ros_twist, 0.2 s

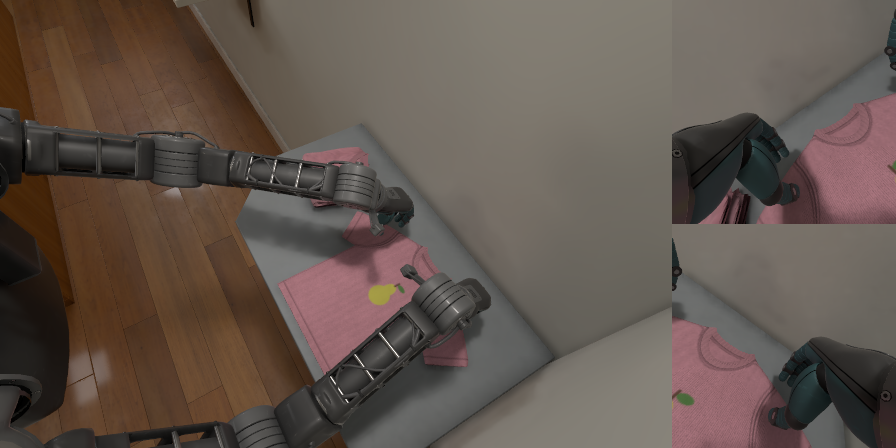R 694 -268 55, -1 0 -100, 100 1 -1, 40, tips 15 19 125, 21 74 125, 4 75 125, -12 75 122. L 692 -41 57, 0 0 -100, -100 0 0, 40, tips 15 -19 125, 21 -74 125, 4 -75 125, -12 -75 122. Base. Camera 332 -381 816, 28 45 -85, 87 -49 2

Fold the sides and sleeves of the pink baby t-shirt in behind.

right_twist: {linear: {x: 0.062, y: 0.005, z: -0.065}, angular: {x: 0.00, y: 0.00, z: 0.00}}
right_gripper: {position: 0.040}
right_thumb: {thumb_x: 0.000, thumb_y: 0.000, thumb_z: 0.000}
right_index: {index_x: 0.000, index_y: 0.000, index_z: 0.000}
right_middle: {middle_x: 0.000, middle_y: 0.000, middle_z: 0.000}
right_ring: {ring_x: 0.000, ring_y: 0.000, ring_z: 0.000}
left_twist: {linear: {x: 0.075, y: -0.007, z: -0.065}, angular: {x: 0.00, y: 0.00, z: 0.00}}
left_gripper: {position: 0.040}
left_thumb: {thumb_x: 0.000, thumb_y: 0.000, thumb_z: 0.000}
left_index: {index_x: 0.000, index_y: 0.000, index_z: 0.000}
left_middle: {middle_x: 0.000, middle_y: 0.000, middle_z: 0.000}
left_ring: {ring_x: 0.000, ring_y: 0.000, ring_z: 0.000}
cmd_vel: {linear: {x: 0.000, y: 0.000}, angular: {z: 0.00}}
